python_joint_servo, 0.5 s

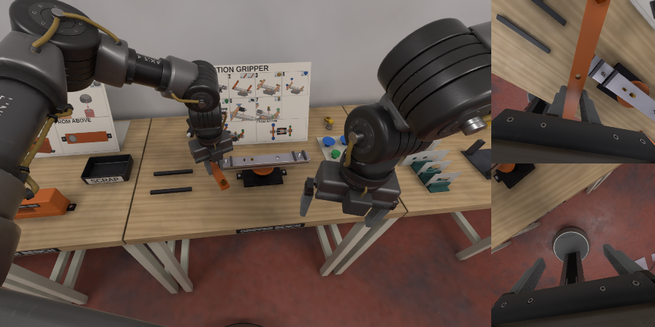R joints 115 17 -99 134 -73 16 -153, 370 -113 1145, 0 0 -100, 0 -100 0, 110. L joints 101 19 -125 91 -58 10 20, 558 191 988, 0 -1 -100, 62 -78 1, 25. Torso joints 851. Base. Head 11 49. Camera 127 14 1544, 64 12 -76, 18 -98 0
right.servo_j([1.999, 0.298, -1.725, 2.334, -1.266, 0.277, -2.665])
right.gripper.move(0.110)
left.servo_j([1.758, 0.332, -2.180, 1.583, -1.016, 0.172, 0.343])
left.gripper.move(0.025)
torso.move(0.851)
base.move(0.000, 0.000, 0.000)
head.move(0.186, 0.862)

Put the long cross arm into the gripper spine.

right.servo_j([1.994, 0.297, -1.728, 2.337, -1.266, 0.269, -2.662])
left.servo_j([1.729, 0.236, -2.163, 1.408, -1.043, 0.234, -0.078])
left.gripper.move(0.000)
torso.move(0.854)
